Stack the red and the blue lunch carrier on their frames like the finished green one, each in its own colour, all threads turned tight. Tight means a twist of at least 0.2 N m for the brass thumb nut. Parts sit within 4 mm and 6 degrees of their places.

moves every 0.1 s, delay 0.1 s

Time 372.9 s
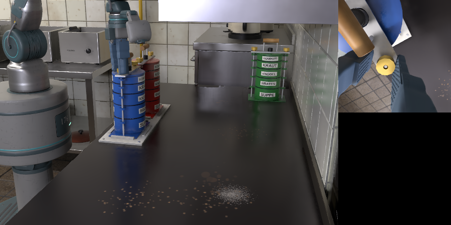C518 R462566558503600494553494415033e391457609

R504499507500440500500
R503499508500438500500
R501499509500437500500
R499499509500437500500
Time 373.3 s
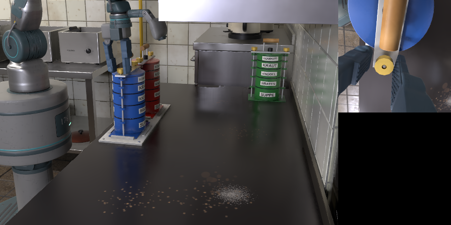C518 R464566560506600498597494475033e391457609

R497499508501438500500
R495499507501442500485
R495499504501462500500
hold
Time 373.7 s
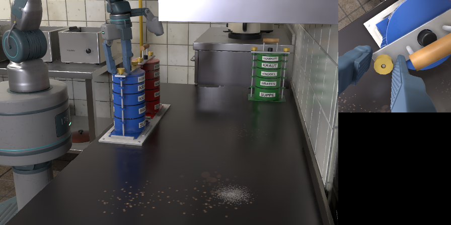C518 R464566563505600504582494558033e392457609

R499498501500498500500
hold
hold
R500498501500504500500
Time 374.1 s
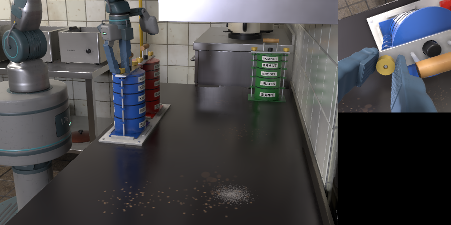C518 R463566563504600505573494568024e392457609

R501498499500525500490
R502498497500547500500
R502498495500560499500
R501498495499562499500
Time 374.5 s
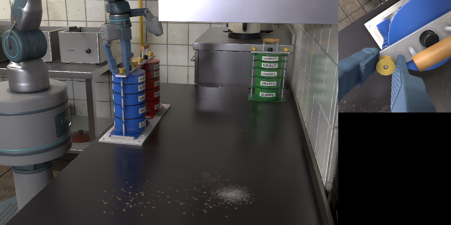C518 R463566563505600503587494550024e392457609

R499498494499563499500
R497498495499562499500
R496498495499562500500
R495498496500558500510
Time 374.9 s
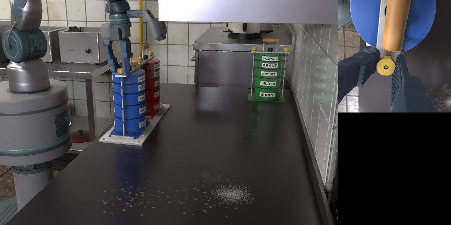C518 R464566560505600497589494455023e391456609

R497498497499538499500
R499498499499511500500
R502498502499478500500
R504499505500453500500
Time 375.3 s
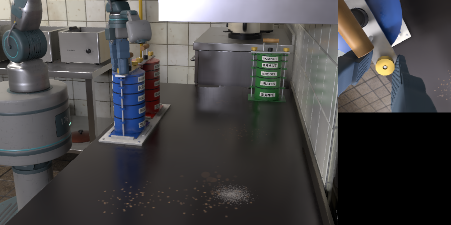C518 R463566558503600494553493415033e391457609

R503499507500440500500
R502499508500437500500
R501499509500437500500
R499499509500437500500
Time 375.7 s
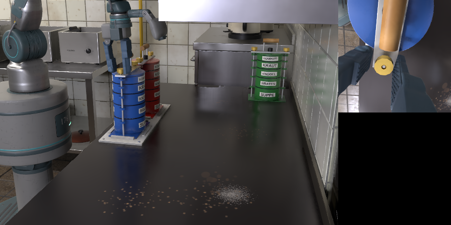C518 R464566560506600498597494475033e391457609

R497498508501438500500
R495498507501442500485
R495499504501462500500
hold
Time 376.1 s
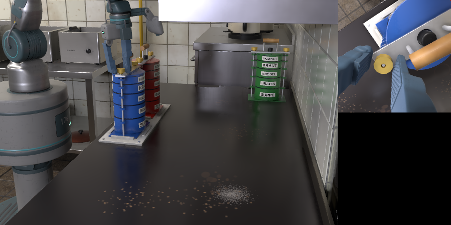C518 R464566563505600504582494558033e391457609

R498499501500498500500
hold
hold
R500498502500504500500
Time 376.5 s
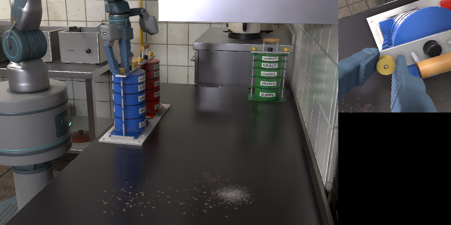C518 R463566563505600504573494568023e391457609

R501498500500525500490
R502498497500548500500
R502498496500561500500
R501498495500563499500
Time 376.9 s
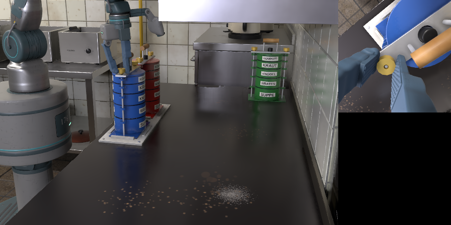C518 R464566562505600502595494531023e391457609

R499498495500563499500
R498498495499563500500
R496498495499564500500
R495498496499560500510
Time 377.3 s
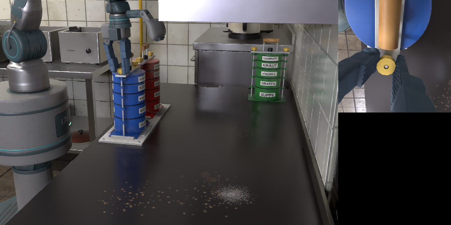C518 R463566559505600496584494446023e391457609

R497498497499539499500
R499498499499512499500
R502498502500478500500
R504498505500453500500
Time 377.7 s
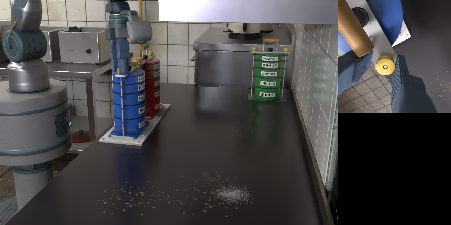C518 R463566558503600494556493417033e391456610

R504499507500440500500
R502499508500438500500
R501499509500437500500
R500499509500437500500
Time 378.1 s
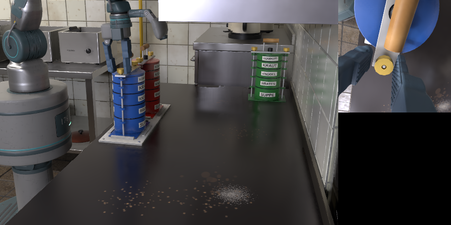C518 R464566561506600499599494486033e391457609

R497499508500438500500
R495498507501442500485
R495498504501462500500
hold
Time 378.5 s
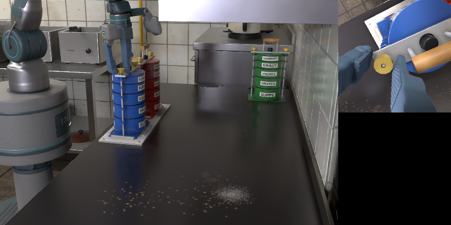C518 R463566564505600504577494564033e392457609

R498499501500498500500
R499499502
hold
R499499502500504500491
R501499500500525500500
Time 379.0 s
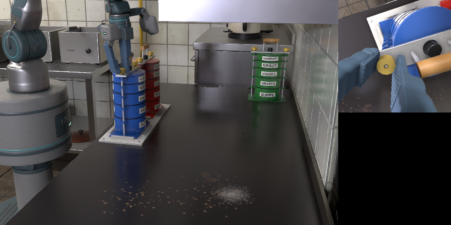C518 R463566563504600504573494568023e391457609

R502499498500548500500
R502499496500561500500
R500499495500563500500
R499498495500564500500
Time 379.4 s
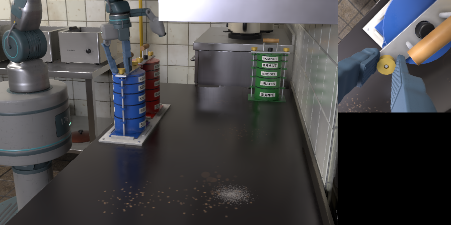C518 R464566562506600501598494521023e391457609

R497498495500564500500
R496498496499564500500
R495498497499559500510
R496498498499539500500
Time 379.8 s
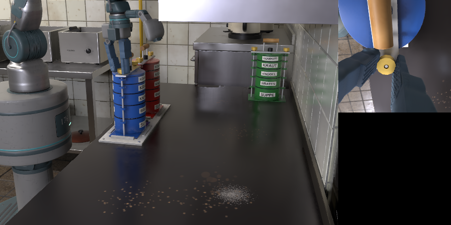C518 R463566559504600496577494437023e391457609

R499498499
hold
R500499500
R499499500500501500500
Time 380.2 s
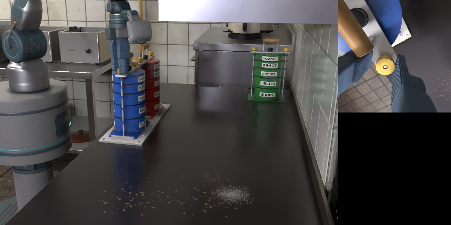C518 R463566558503600494552493415033e392457609

hold
hold
hold
R501499503500475500500
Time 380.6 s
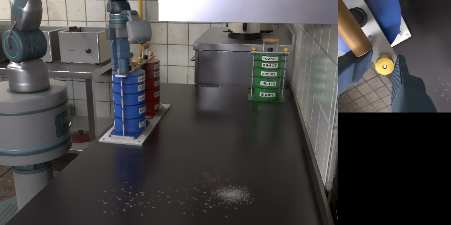C518 R463566558502600494551494414033e392457609

R503499505500450500500
R503499507500438499500
R502499508500438499500
R500499509500438500500
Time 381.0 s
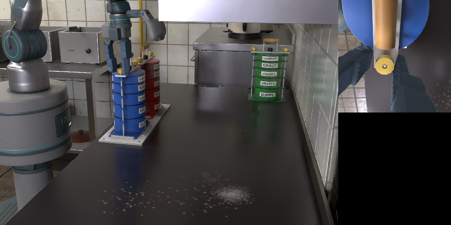C518 R464566560506600497593494464033e391457609

R499498509500437500500
R497498508500437500500
R495499506501442500485
R496499504501463500500
